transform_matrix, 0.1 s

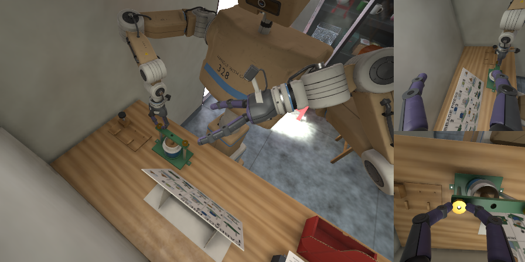R 346 -188 180, 0 0 -100, -22 98 0, 22, tips 0 -20 145, 0 19 146. L 407 129 559, 54 -61 -58, -83 -49 -26, 126, tips 0 75 146, 0 -74 147. Base. Camera 648 287 902, -46 -37 -81, -71 69 9
right matrix: -0.977 -0.215 0.003 0.346 -0.215 0.977 0.004 -0.188 -0.003 0.003 -1.000 0.180; gripper: 0.022; thumb: 0.000 -0.020 0.145; index: 0.000 0.019 0.146
left matrix: 0.125 -0.834 0.537 0.407 -0.624 -0.487 -0.611 0.129 0.772 -0.259 -0.581 0.559; gripper: 0.126; thumb: 0.000 0.075 0.146; index: 0.000 -0.074 0.147
base: 0.000 0.000 0.000

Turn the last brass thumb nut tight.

right matrix: -0.958 0.285 0.003 0.347 0.285 0.958 0.002 -0.188 -0.002 0.002 -1.000 0.180; gripper: 0.007; thumb: 0.000 -0.005 0.140; index: 0.000 -0.002 0.138
left matrix: 0.124 -0.833 0.539 0.406 -0.624 -0.488 -0.611 0.130 0.772 -0.260 -0.580 0.559
